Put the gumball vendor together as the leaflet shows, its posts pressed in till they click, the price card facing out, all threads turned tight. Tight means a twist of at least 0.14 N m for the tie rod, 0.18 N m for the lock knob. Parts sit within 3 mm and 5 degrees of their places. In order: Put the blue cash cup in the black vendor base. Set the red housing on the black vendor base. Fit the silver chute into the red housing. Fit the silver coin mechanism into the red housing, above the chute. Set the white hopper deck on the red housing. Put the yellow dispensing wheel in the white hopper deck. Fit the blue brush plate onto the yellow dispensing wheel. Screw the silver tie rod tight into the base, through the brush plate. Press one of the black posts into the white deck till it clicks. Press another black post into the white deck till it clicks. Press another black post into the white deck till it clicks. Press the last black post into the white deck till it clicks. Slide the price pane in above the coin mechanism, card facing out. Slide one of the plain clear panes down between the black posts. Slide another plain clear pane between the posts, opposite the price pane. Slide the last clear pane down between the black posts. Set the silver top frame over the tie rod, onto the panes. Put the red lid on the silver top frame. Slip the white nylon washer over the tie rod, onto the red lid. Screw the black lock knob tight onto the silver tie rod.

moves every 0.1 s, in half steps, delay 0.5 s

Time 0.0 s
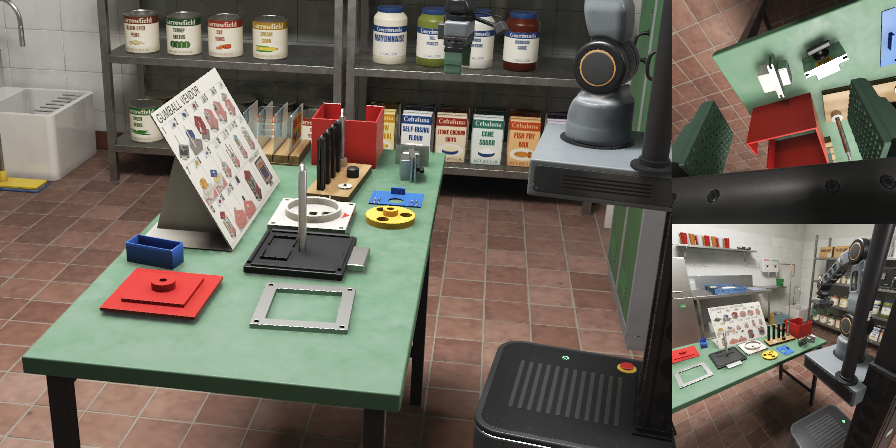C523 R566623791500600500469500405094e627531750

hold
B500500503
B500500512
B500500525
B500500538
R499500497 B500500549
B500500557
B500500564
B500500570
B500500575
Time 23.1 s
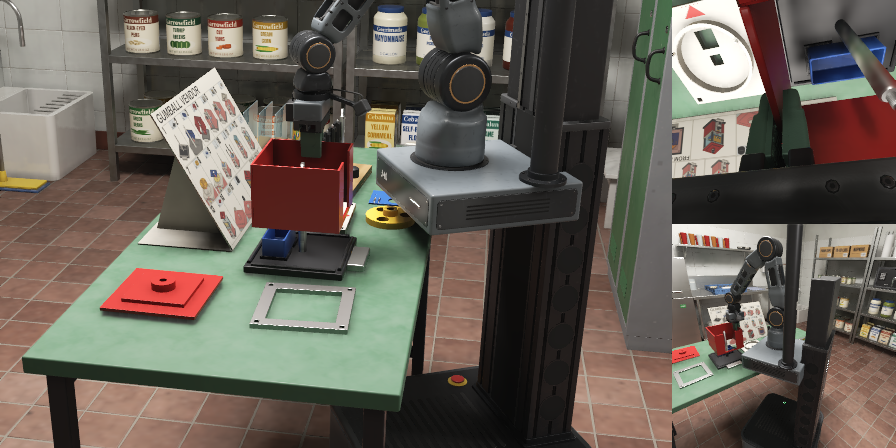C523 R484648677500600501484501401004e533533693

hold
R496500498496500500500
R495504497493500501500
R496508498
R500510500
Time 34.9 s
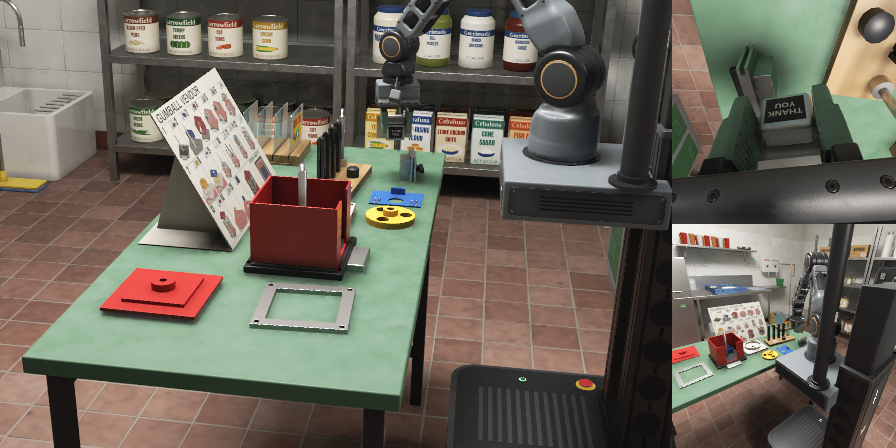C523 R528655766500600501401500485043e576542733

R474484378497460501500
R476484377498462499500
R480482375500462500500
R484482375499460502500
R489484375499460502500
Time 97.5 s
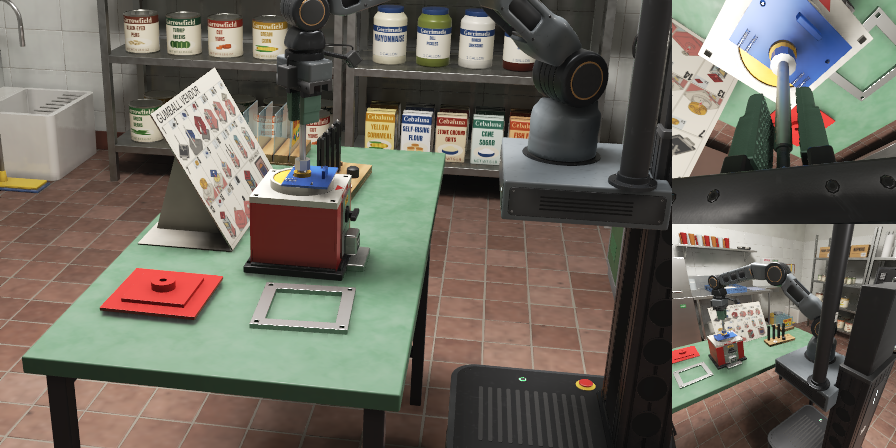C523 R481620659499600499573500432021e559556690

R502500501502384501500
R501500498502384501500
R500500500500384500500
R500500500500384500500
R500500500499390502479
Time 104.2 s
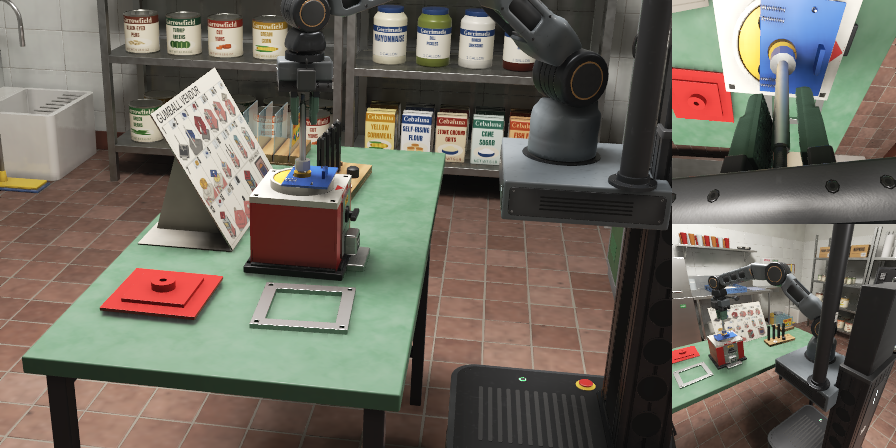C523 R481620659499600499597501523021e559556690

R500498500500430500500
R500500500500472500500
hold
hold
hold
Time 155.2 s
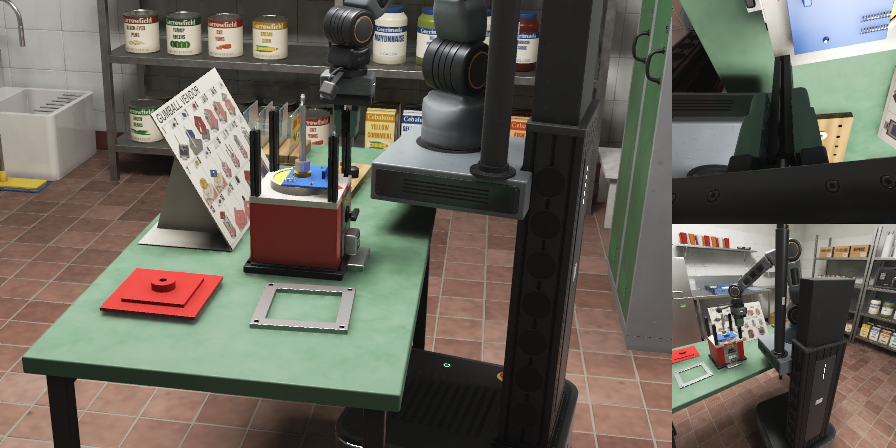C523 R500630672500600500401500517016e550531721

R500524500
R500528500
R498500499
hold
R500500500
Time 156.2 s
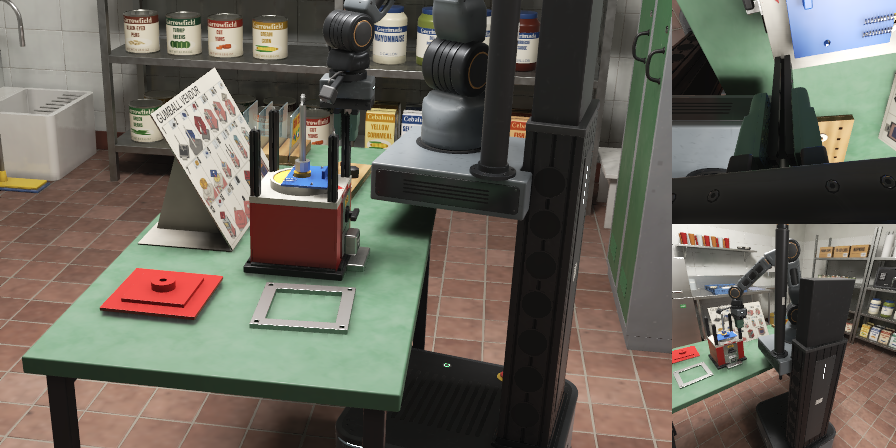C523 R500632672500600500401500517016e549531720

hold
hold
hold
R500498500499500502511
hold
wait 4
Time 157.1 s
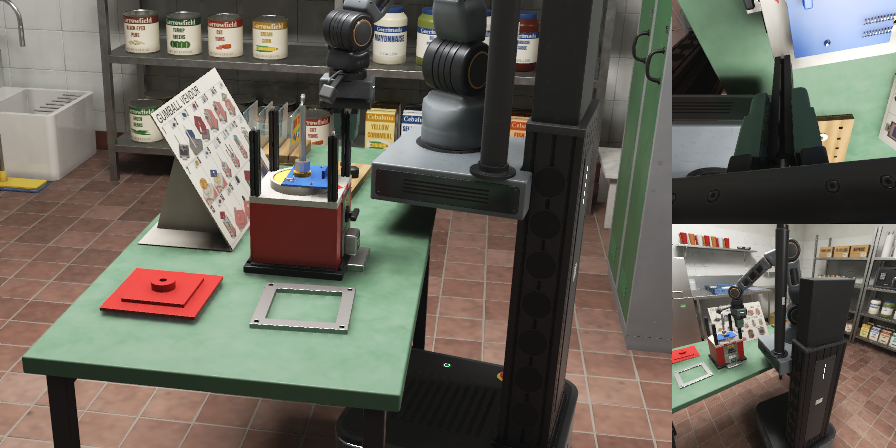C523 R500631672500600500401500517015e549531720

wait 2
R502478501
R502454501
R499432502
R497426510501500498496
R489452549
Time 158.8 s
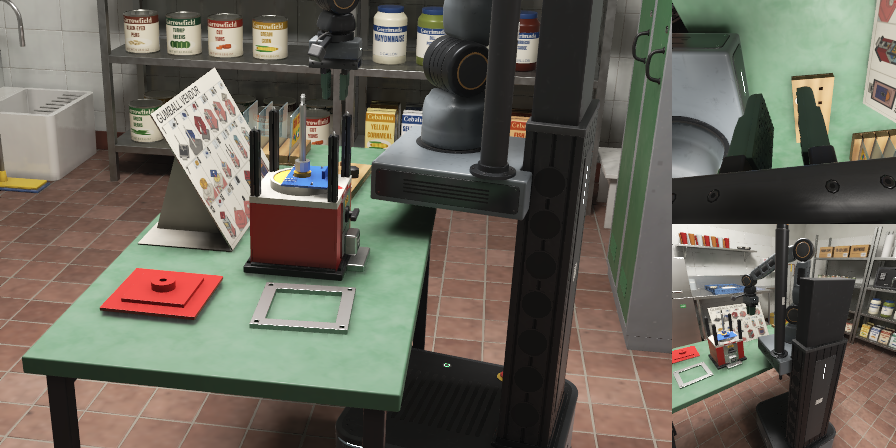C523 R493621705500600499401500517022e563530731

R471530623
R471532623
R471532623
R471530623502502501500
R472530622
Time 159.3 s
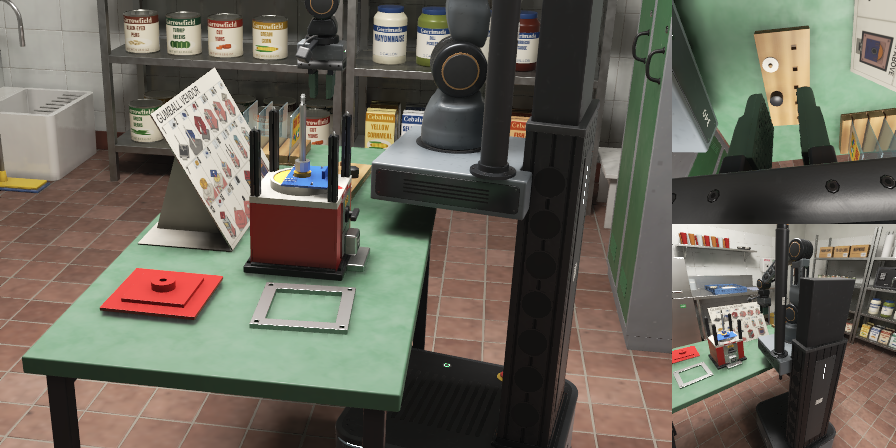C523 R486628739500600499401500517022e554530730

R472532622
R471532623
R473532624
R472530622
R473530615
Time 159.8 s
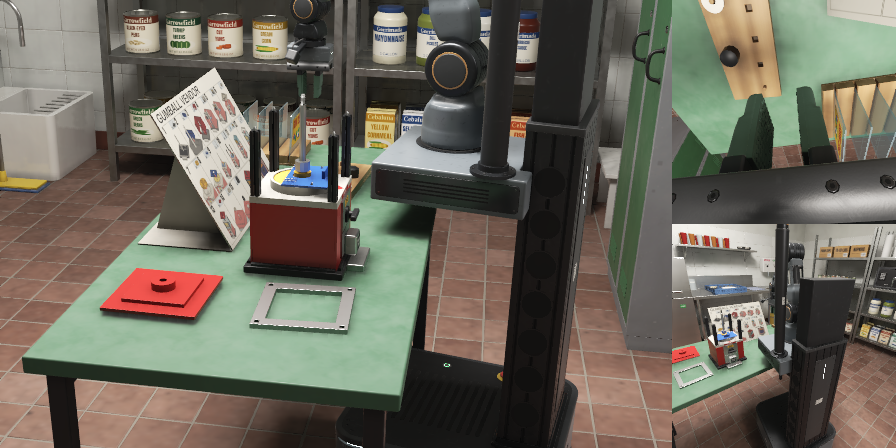C523 R479636772500600499402500518022e536534742

R476532606
R484534571
R491536536
R497524514
hold
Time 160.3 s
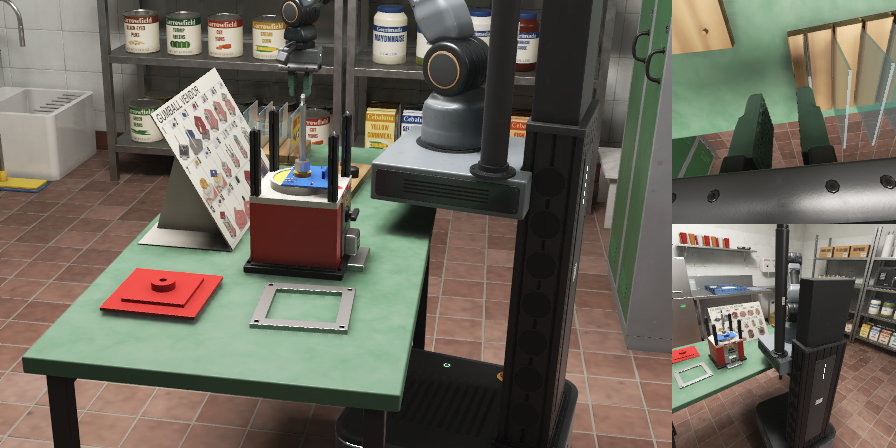C523 R472644805500600500402500518022e523546761

hold
hold
R500514500
R501528498
R501538498
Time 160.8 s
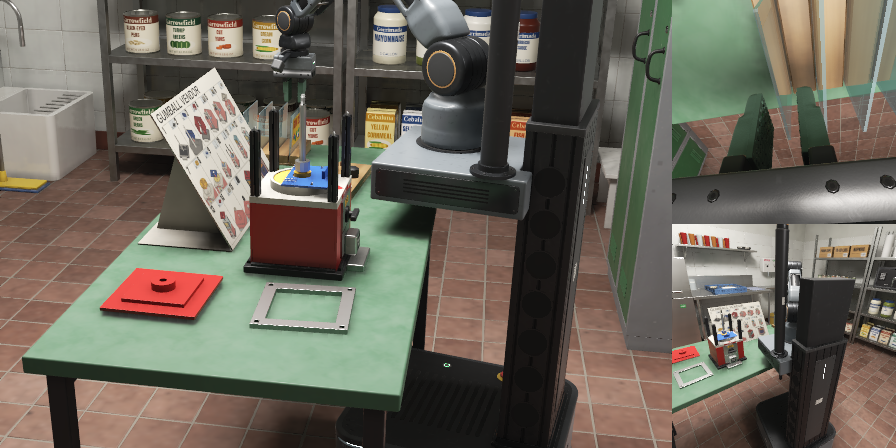C523 R470651819500600500402500518022e519553769

R500542500
R502538501
R502528501500500500477
R500516500
hold
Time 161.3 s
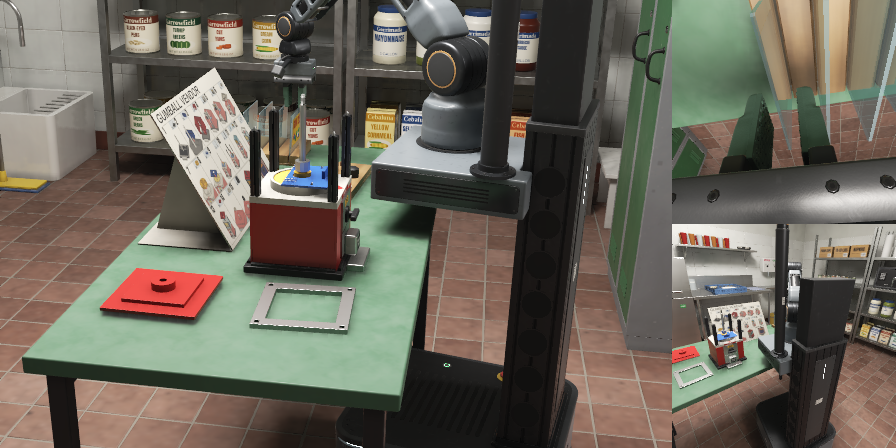C523 R470656819500600500402500518022e517555770

hold
hold
hold
hold
hold
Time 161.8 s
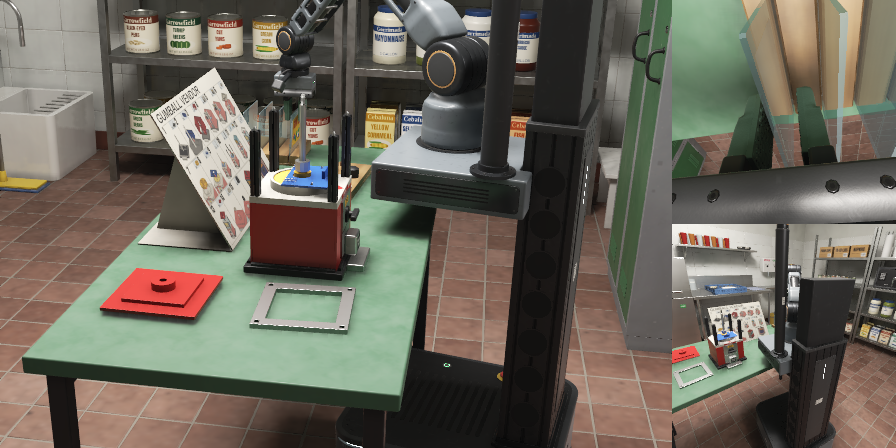C523 R470663819500600500402500518015e515559772

hold
R500480500
R501456498
R502426496
R500406491
R507402463
R514414430
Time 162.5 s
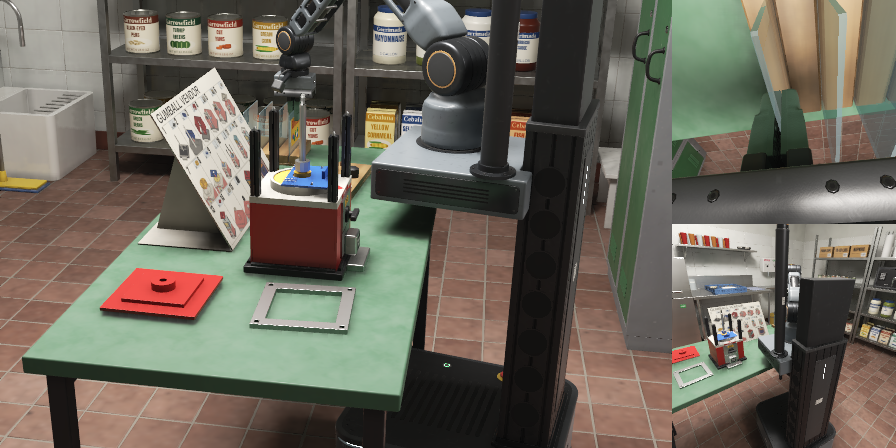C523 R470662819500600500402500518002e516558772

R519434403
R521454391
R523464385
R522466382
R522464382
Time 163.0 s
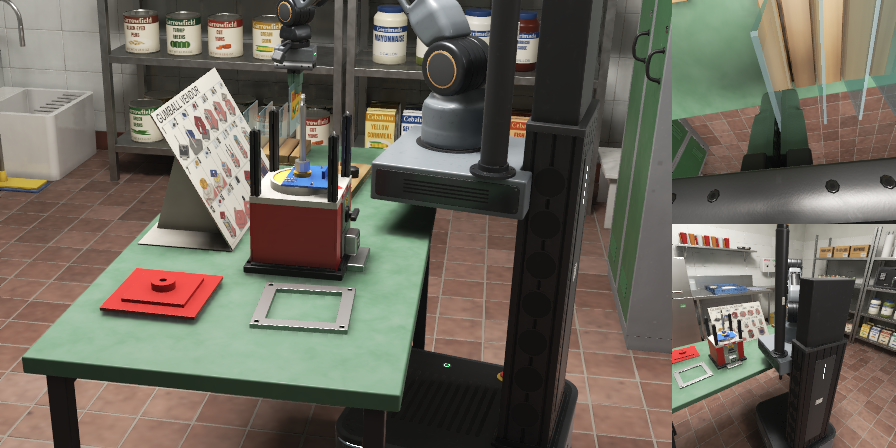C523 R471642815499600500402499518002e522548764

R523464383
R523466383
R522466382498498499500
R522466382
R523466383
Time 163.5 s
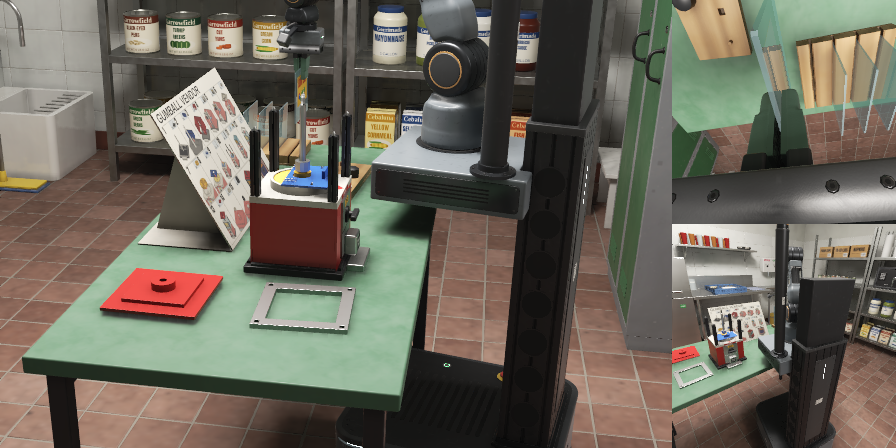C523 R476628782499600501402499518002e539533741

R523464383
R522464382
R522466382
R522466382
R522464382
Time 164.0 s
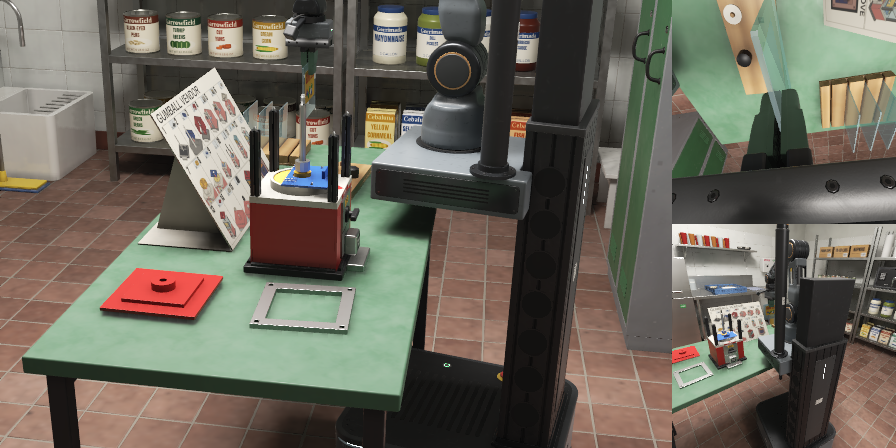C523 R481618750500600501401499517002e556530730

R522466382
R522466382
R522466382
R522464382
R523466380498498499500
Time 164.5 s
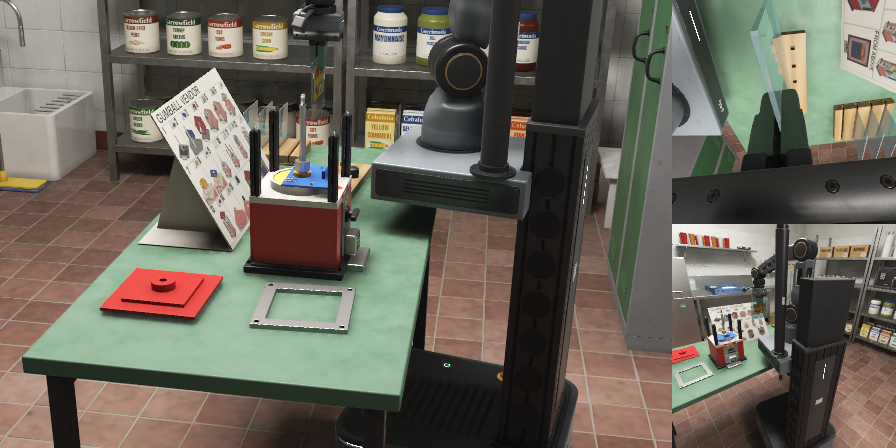C523 R486609721499600501401499517002e565531731

R523466380
R522466382
R522472386
R519482399
R512506436
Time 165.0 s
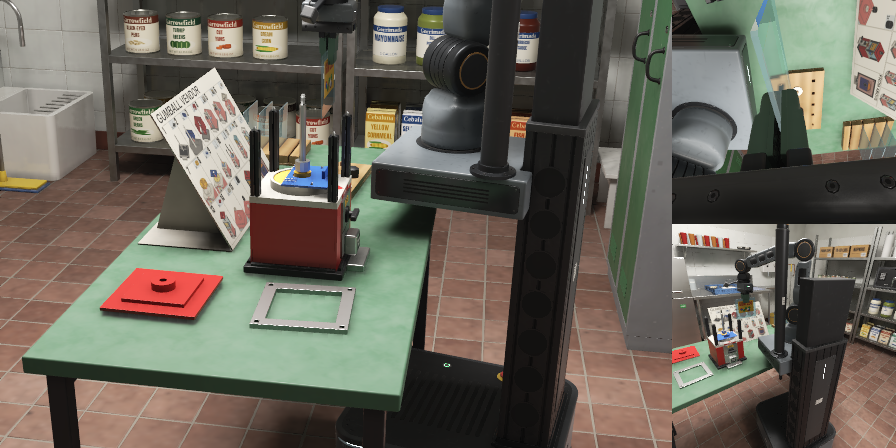C523 R492599689499600500401499517002e562530732

R504526472
R499522493
R499510497
hold
R500500500
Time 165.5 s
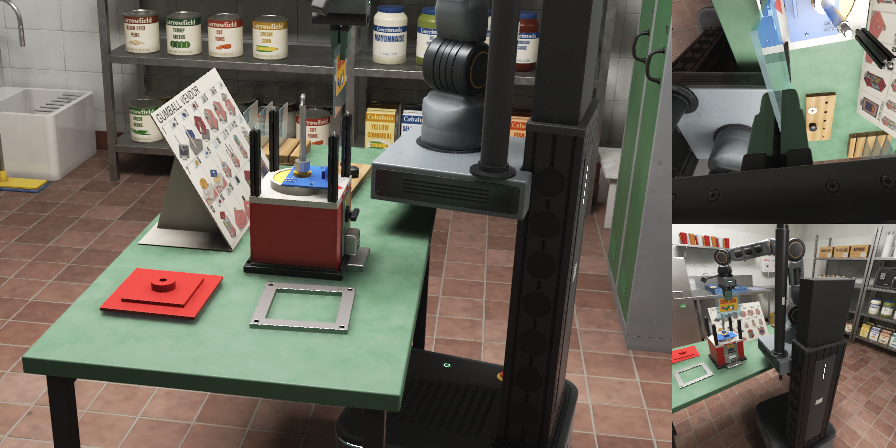C523 R497591657500600500401500516002e551531721

R500500500
R500504500
R498508499500502500500
R498510499
R500512500
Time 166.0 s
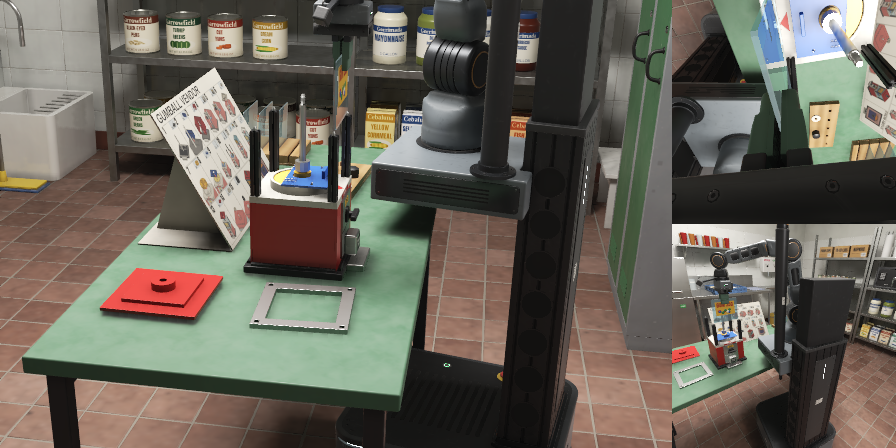C523 R497595655500600499401500516002e550531720

R500512500
R500510500
hold
hold
hold
R500522500
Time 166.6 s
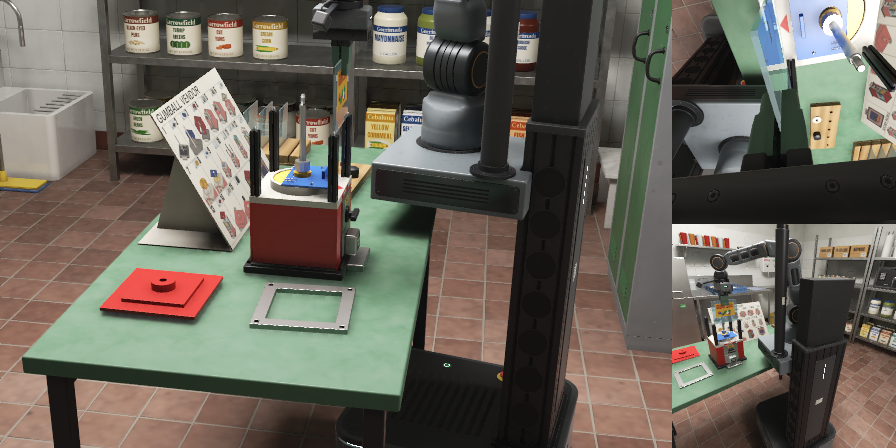C523 R497598655500600499401500517002e550531719

R500548500
R500572500
R500586500
R500588500
R500582500
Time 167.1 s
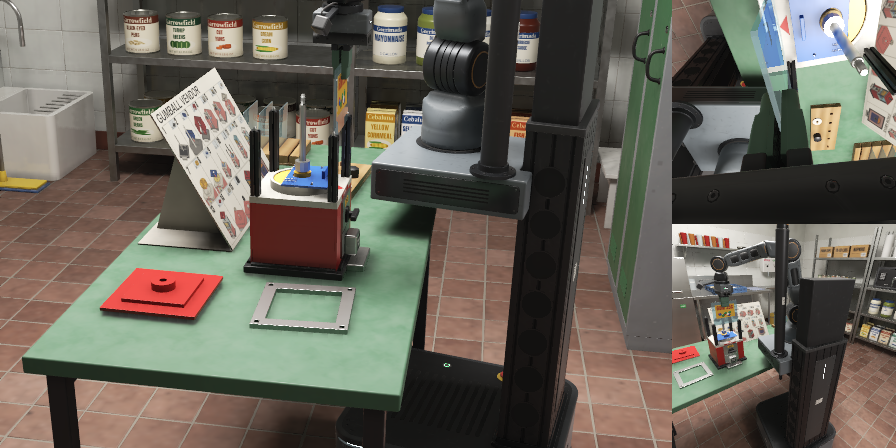C523 R497599655500600499401500517002e550531719

R500558500
R500534500
R500514500
hold
hold
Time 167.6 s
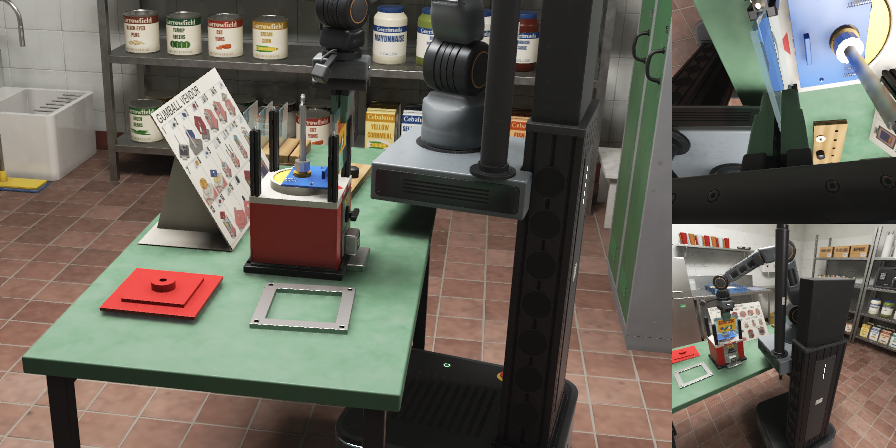C523 R497623655500600500401500517002e545533712

R500500500
hold
hold
hold
R500502500500500500513
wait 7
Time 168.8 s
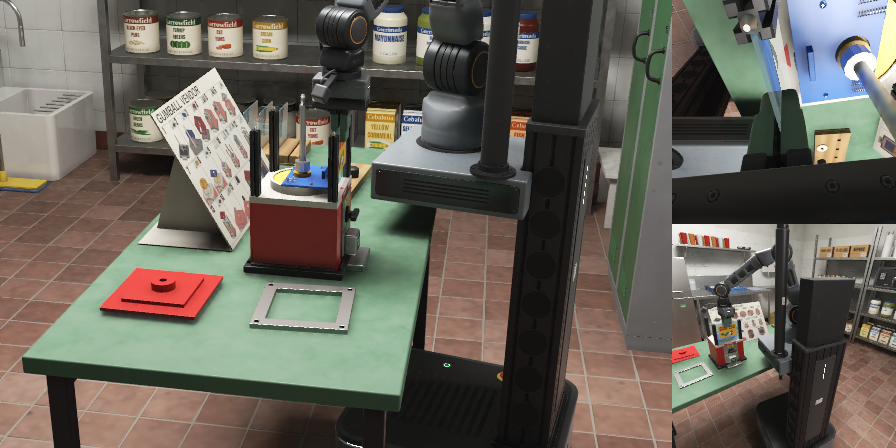C523 R497627655500600499401500517002e543534711

R500478500
R500454504500500500507
R496434520
R488428542
R481456576
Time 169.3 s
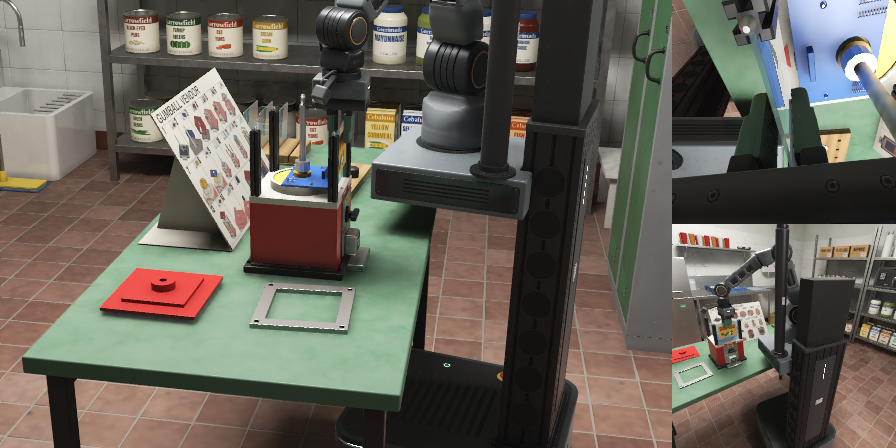C523 R497628655500600499401500517015e543534711

R473494606
R470518621
R469526622
R470528621
R470528621
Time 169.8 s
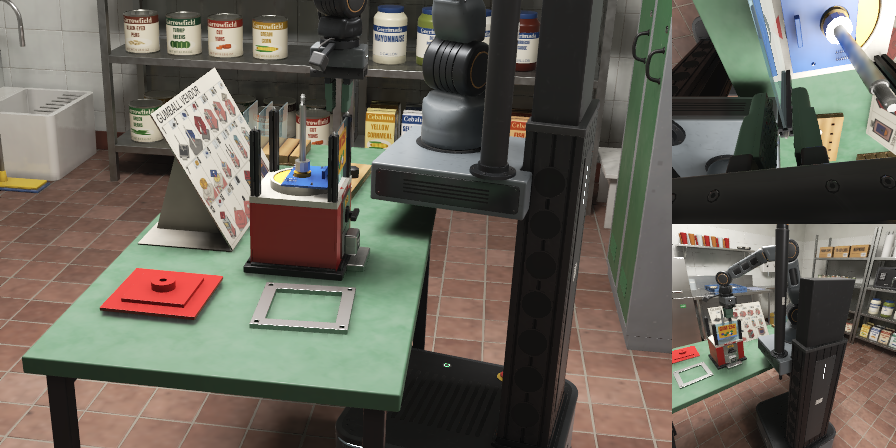C523 R496613661500600499401500517020e548532718

R469528622
R469530622
R469530622
R469530622
R469528622
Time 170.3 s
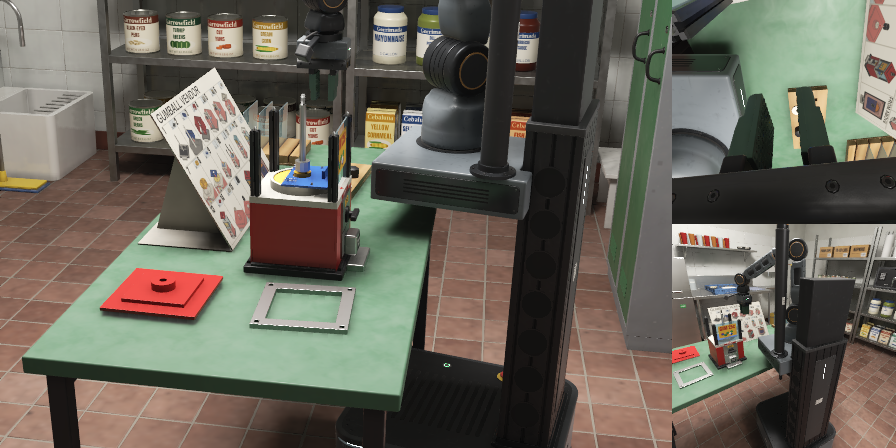C523 R488619697500600499401500517022e556530729

R467528621
R467530621
R469530622
R469528622
R469530622
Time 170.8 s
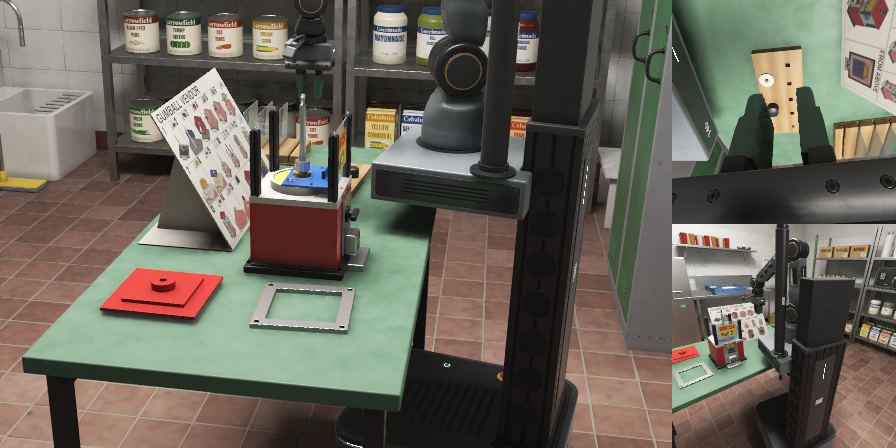C523 R481626727500600499401500517022e553530729

R469530622
R469530622502502501500
R469530622
R469530622
R469530622
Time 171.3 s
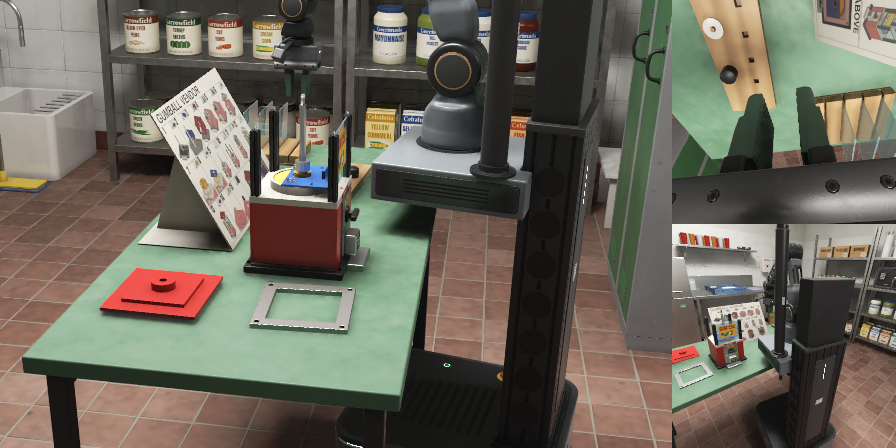C523 R473633761500600499401500517022e539533736

R468530620
R470530616
R474530605
R481534572
R490536535
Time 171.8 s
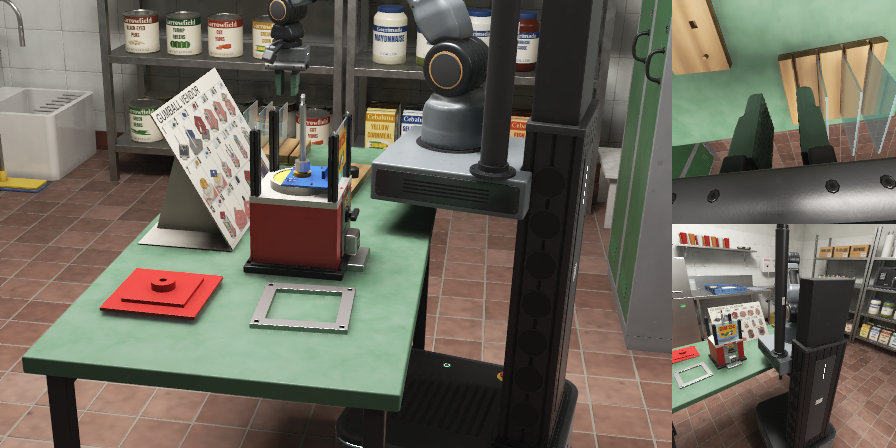C523 R465641797500600499402500518022e521544756

R495524513
hold
R500502500502500501500
hold
hold
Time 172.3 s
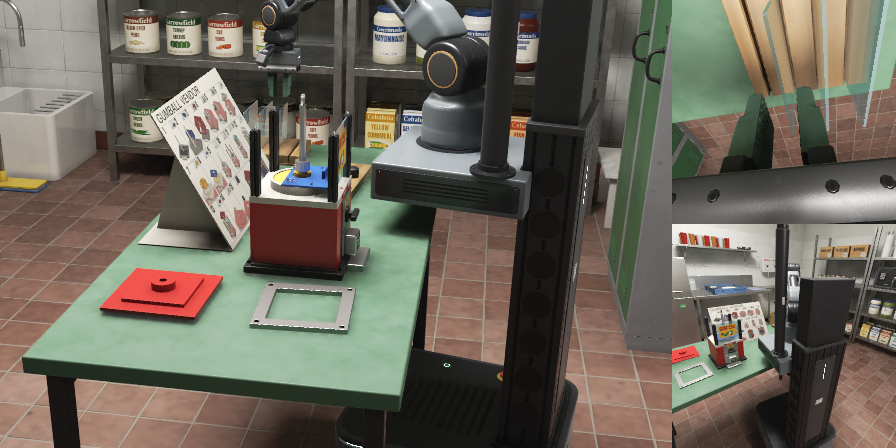C523 R460650820500600499402500518022e514558770

R500512500
R500526500
R500538500
R500544500
R500538500
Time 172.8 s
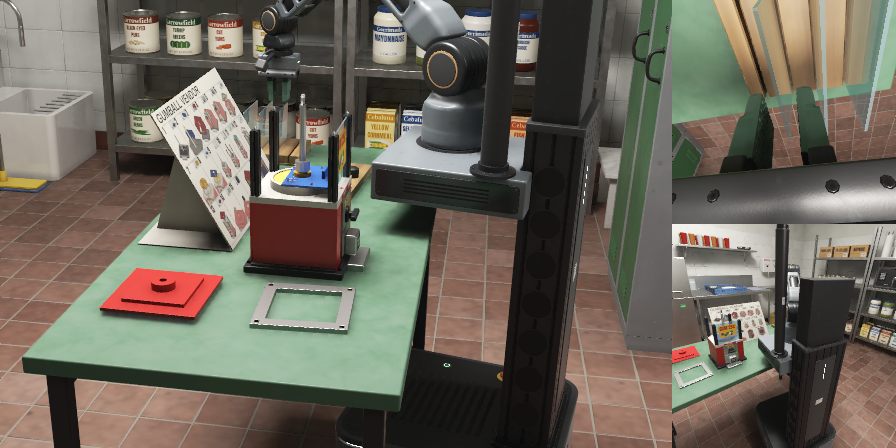C523 R460651820500600500402499518022e513559770

R500528500
R500514500
hold
R500500500
R500500500500500500478
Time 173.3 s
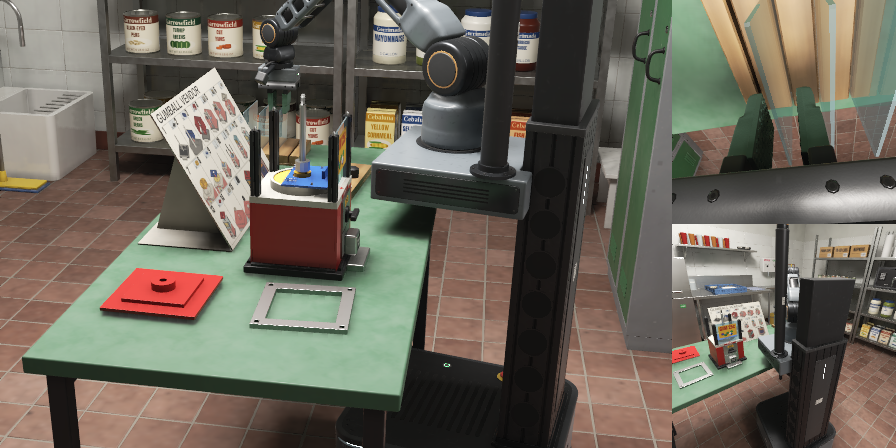C523 R460660820500600500402500518022e511562772

hold
R500502500
hold
R500500500
hold
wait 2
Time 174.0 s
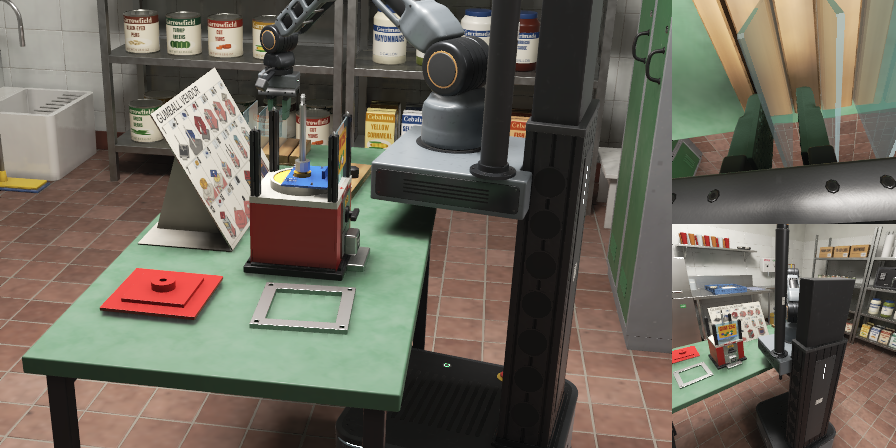C523 R460662821500600500402499518016e510564773

R500478500
R500452500
R501422498
R501404489500498500500
R504400459500490500500
R508410427500482500500
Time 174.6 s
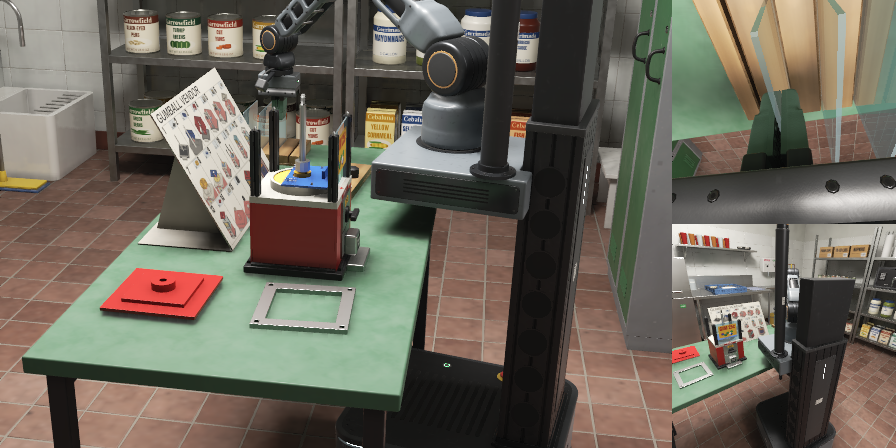C523 R460662821500600500402500518002e511563772

R512428404500476500500
R514444391498472499500
R514452384498470499500
R515454382498470499500
R515456382498470499500
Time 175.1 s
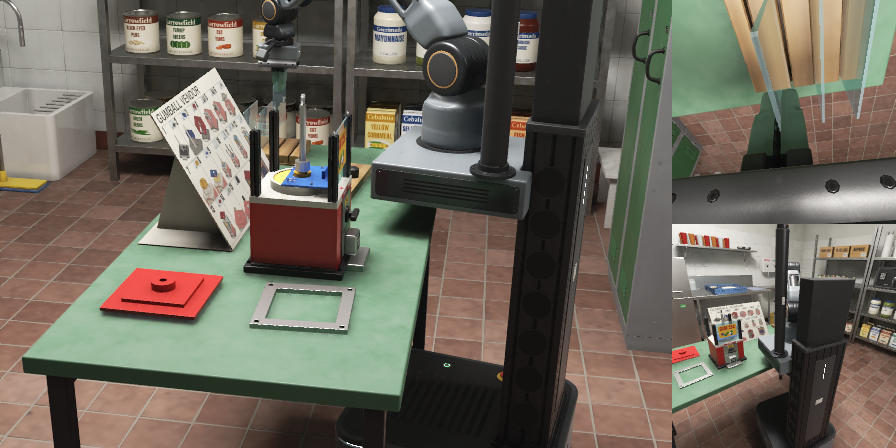C523 R461639814499600501401499513002e519549762

R515456382498470499500
R515454382498470499500
R515454382500470500500
R513454381500470500500
R513454381498470499500
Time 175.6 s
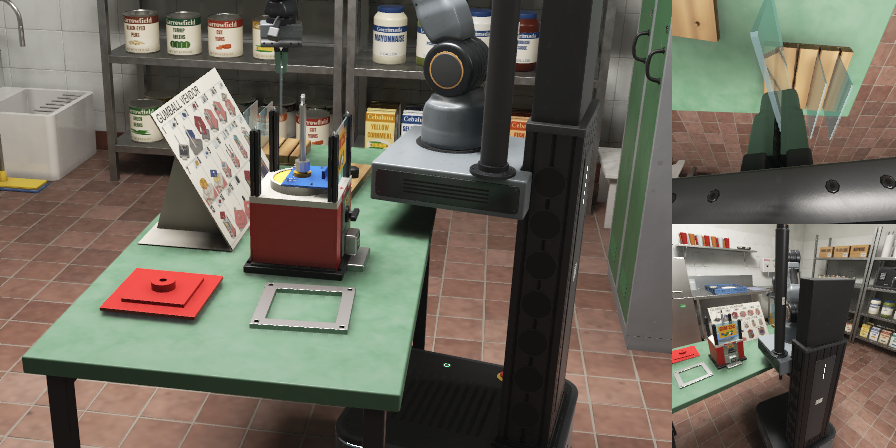C523 R463625787499600501401499489002e528538747

R515456382498470499500
R514456384498470499500
R515454382498470499500
R513454381498470499500
R513454381498470499500
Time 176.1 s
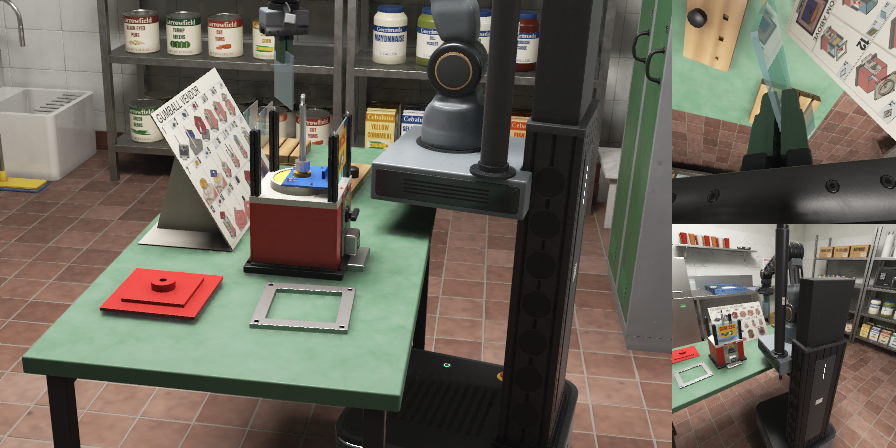C523 R467611752499600501409499459002e545531732

R513454381498470499500
R513454381498470499500
R513454381500470500500
R513456381500470500500
R513456381498470499500
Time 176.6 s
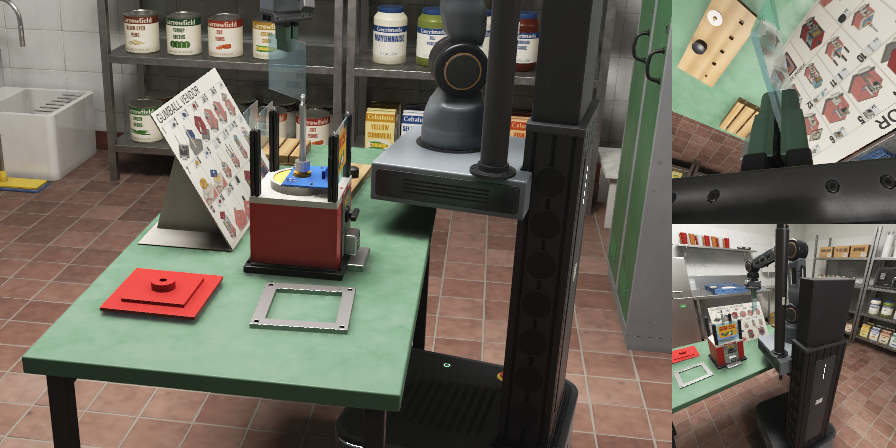C523 R470599719499600500424500435002e552530729

R513456381498470499500
R514456380498470499500
R514456380498470499500
R513462381500470500500
R512492383500470500500
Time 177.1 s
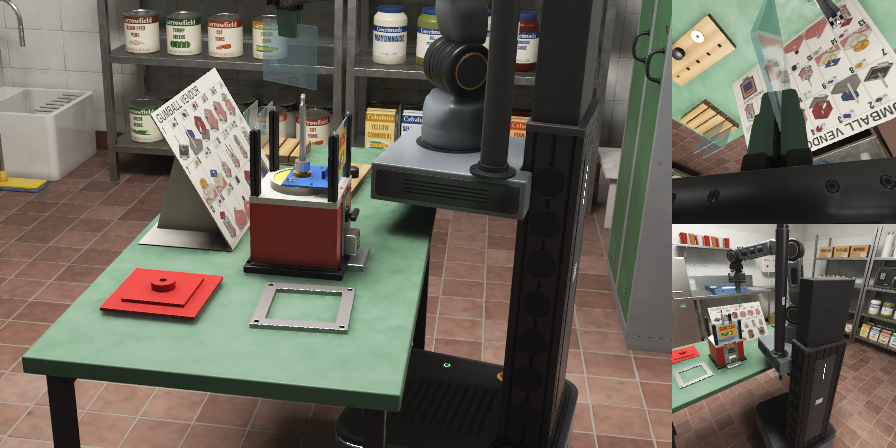C523 R473587691499600501443500418002e550531725

R512528390498472499500
R508568422498482499500
R503592458498490499500
R500582484
R500556496
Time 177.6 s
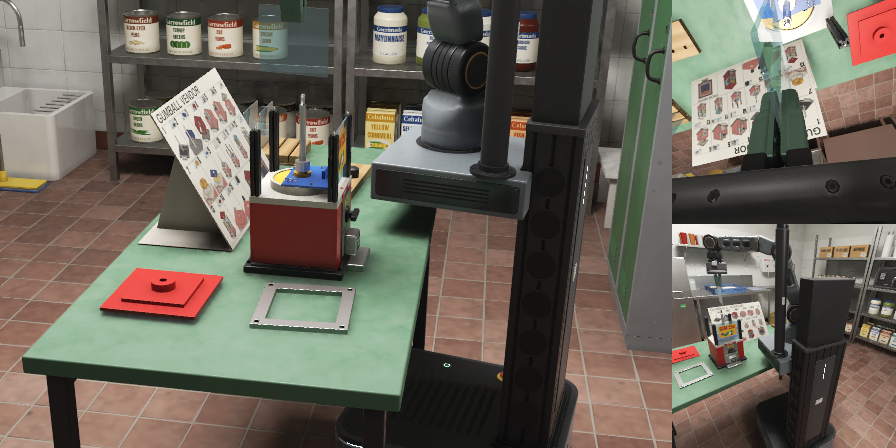C523 R476575655500600501472500404002e538536709

R501528498
R500508500
hold
hold
hold
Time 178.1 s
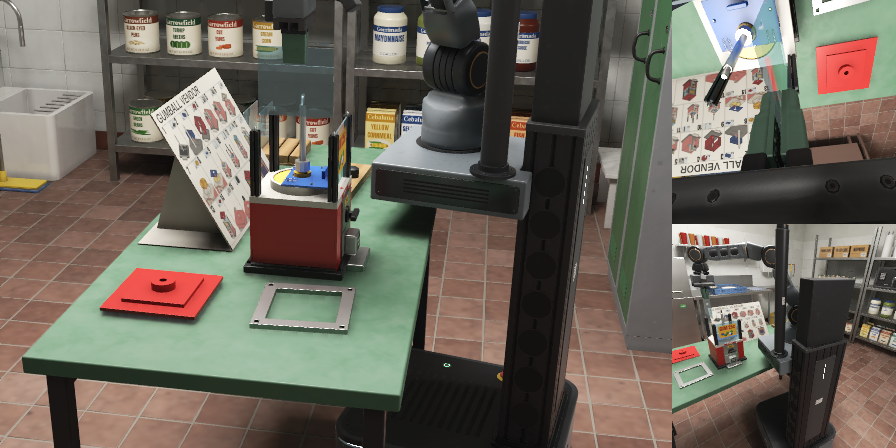C523 R477593641501600500484500401002e534539703

R497504501
R497508501
R497512501
R498510499
R498510499
R500510500
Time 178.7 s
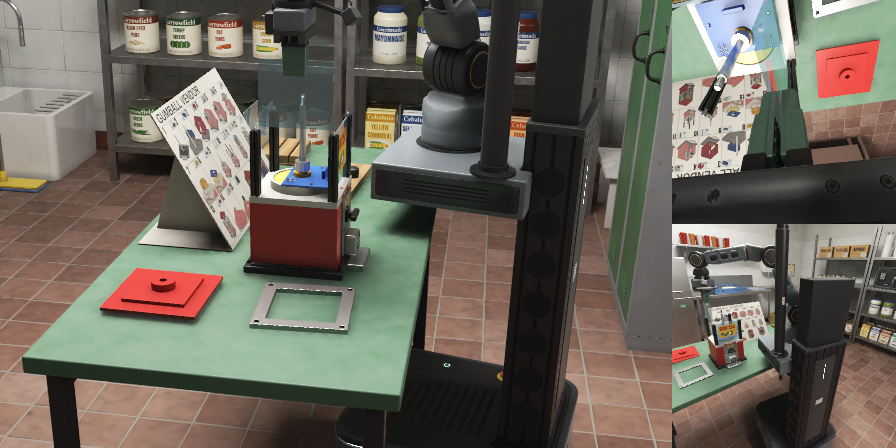C523 R477595641500600500484500401002e534539703

hold
hold
R500502500
R500522500
R500546500
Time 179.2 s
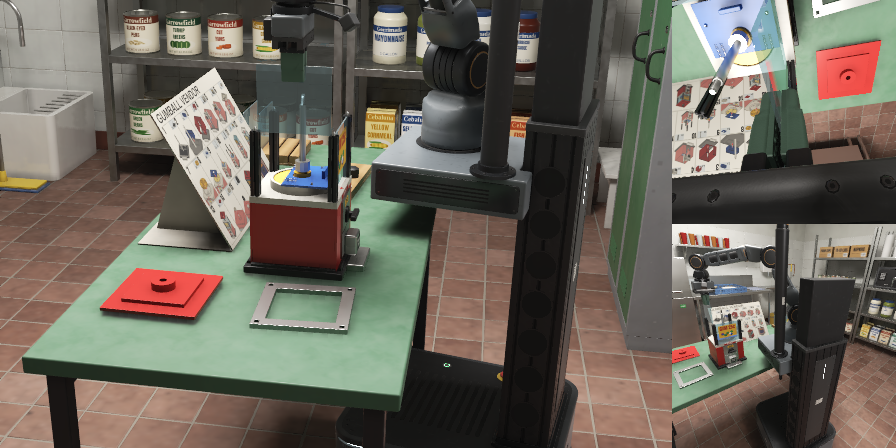C523 R477598641501600500484500401002e534539702

R500570500
R499586502
R499590502
R500580500
R500558500
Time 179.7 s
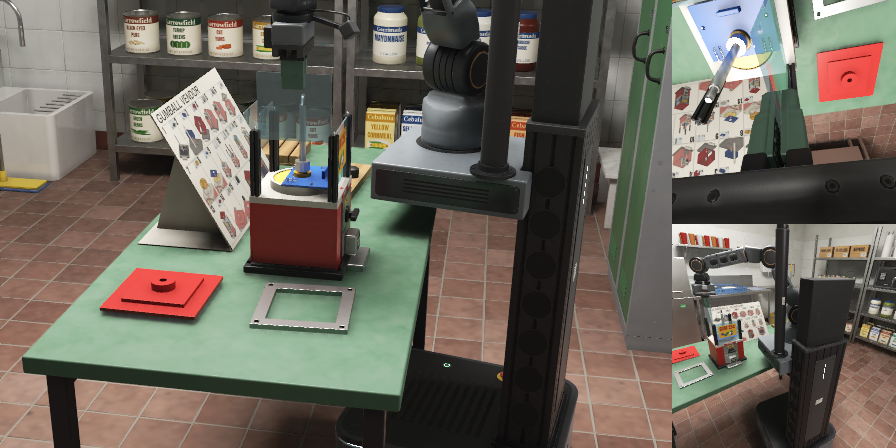C523 R477602641500600500484500401002e533539702

R500534500
R502514501
hold
R500500500500500500500
hold
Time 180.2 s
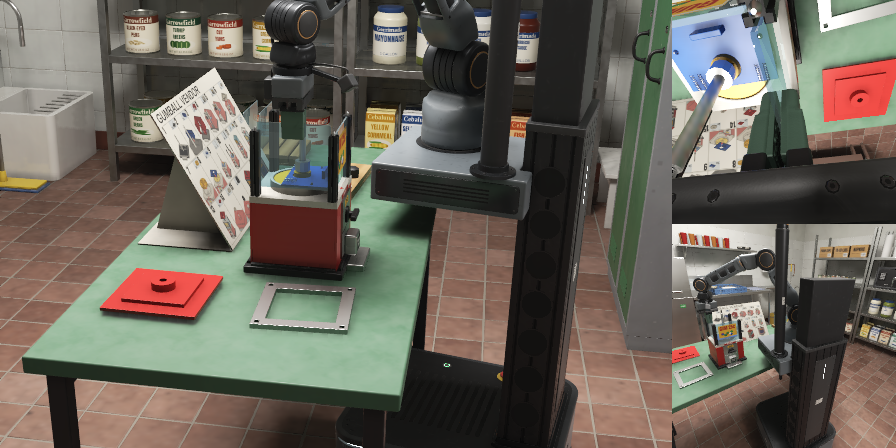C523 R477625640501600500484500401002e530543698

R500500500500500500513
hold
R500500500500502500500
hold
hold
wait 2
